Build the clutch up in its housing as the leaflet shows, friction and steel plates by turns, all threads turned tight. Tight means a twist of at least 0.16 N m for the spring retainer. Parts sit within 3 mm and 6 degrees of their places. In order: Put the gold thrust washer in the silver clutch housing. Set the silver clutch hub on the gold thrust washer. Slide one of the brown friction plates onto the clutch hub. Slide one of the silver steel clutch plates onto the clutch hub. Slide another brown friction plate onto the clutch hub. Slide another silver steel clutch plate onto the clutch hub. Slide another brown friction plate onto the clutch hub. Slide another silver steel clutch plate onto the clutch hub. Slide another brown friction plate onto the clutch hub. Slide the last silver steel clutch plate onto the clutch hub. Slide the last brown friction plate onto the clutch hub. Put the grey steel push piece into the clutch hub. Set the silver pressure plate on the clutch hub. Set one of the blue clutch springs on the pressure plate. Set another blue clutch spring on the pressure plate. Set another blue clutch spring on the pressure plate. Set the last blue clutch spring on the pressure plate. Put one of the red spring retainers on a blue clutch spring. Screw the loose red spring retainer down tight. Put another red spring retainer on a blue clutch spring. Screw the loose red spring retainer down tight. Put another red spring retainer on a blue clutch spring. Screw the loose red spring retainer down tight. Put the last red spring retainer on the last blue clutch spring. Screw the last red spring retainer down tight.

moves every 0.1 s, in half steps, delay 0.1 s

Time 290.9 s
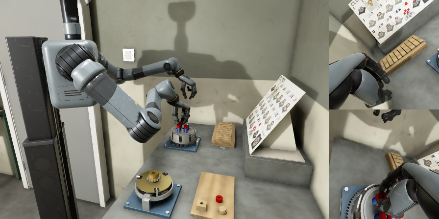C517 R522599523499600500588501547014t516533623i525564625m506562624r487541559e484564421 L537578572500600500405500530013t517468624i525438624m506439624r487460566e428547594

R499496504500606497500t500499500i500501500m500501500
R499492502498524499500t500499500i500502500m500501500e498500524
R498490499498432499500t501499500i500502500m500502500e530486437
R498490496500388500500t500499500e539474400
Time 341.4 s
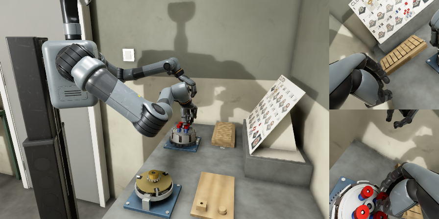C517 R531600520500600500554500584014t517532623i525562624m506563625r487540560e490556413 L537578572500600500404500530013t517468624i525438624m506439624r487460566e428548594

R500498500t501515495i499492498m500491496
Rt502520493i499490497m500489495r500501499
R500498500500514500500
R500498500500536500500t502521493i499490497m500488496r500501499
R500498500500552500500
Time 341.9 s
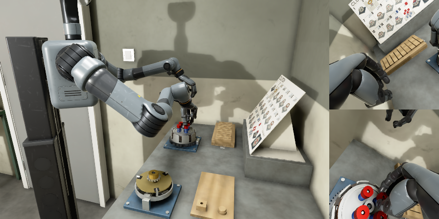C517 R531600520499600500557501582013t517533623i525562624m506563624r487542557e490556414 L537578572500600500404500530013t517468624i525438624m506439624r487460566e428548594

R500498500501556498500
R500498500500556497500
R500500500498556499500
R500500500500556500500t506522492i499490496m500487494e489514543
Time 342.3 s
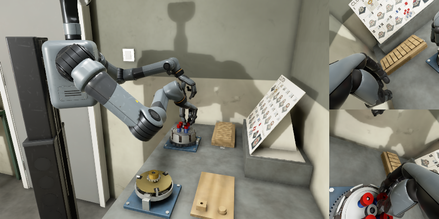C517 R531600520500600500584500554013t514533623i525561624m506563625r486542557e486562420 L537578572500600500404500530013t517468624i525438624m506439624r487460566e428548594

R500498497500556500500t507525490i499488496m500486493
R500498497500546500500t508528488i499487495m500484492
R498500499499532502500t508530487
R498500499499522502500i499487495m500484492
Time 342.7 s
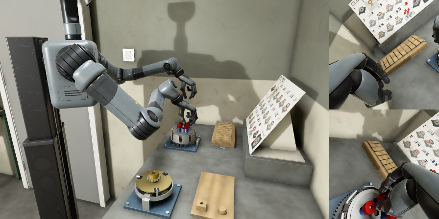C517 R531599520500600501599500515012t514533623i525560624m506563625r486542557e483566430 L537578573500600500404500530013t517468624i525438624m506439624r487460566e428548594

R500498497498520499500
R500498497498520499500
R500498497500518500500
R500500497500514500500t511529487m500483492
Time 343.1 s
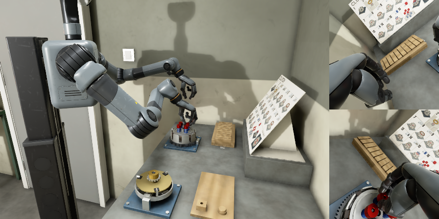C517 R531599521500600500600500502012t513533623i525560624m506563625r486542557e482566433 L537578573500600500404500530013t517468624i525438624m506439624r487460566e428548594

R498500499500496500500
hold
R500498497
hold
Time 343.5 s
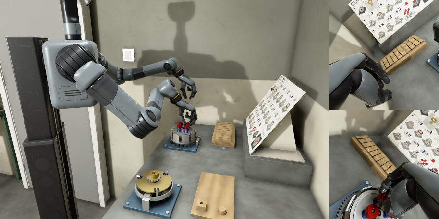C517 R531599521500600500600500501012t514533623i525560624m506563625r486542557e482566433 L537578572500600500404500530013t517468624i525438624m506439624r487460566e428548594

hold
R500498497500480500500
R500498497500460500500
R500498497500450500500
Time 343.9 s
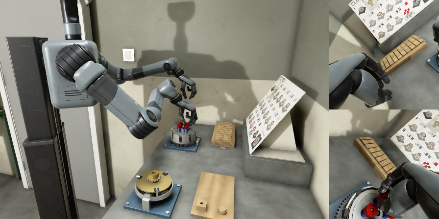C517 R531600520500600500599500510012t515533623i525561624m506562625r486542557e482566432 L537578573500600500405500530013t517468624i525438624m506439624r487460566e428548594

R500498497500446500500
R498498499500450500500t507529487i499485494e516482457
R499498502500456500500
R499498502500468500500t502528488i499483494m500486493
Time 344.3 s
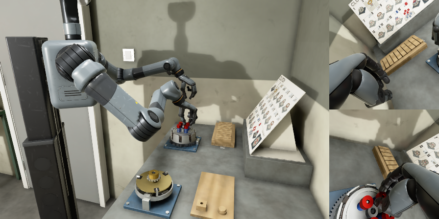C517 R531600520501600500589500545011t522534623i525563625m506560624r486542557e485564423 L537578572500600500405500530013t517468624i525438624m506439624r487460566e428547594

R497498500502478501500t499522491i499486495m500490495r500501499 L499500502
Rt498519493i499487496m500492496
R498498503500496500500t498516495i499489497m500493497
Rt499505499i500496499m500498499r500499501
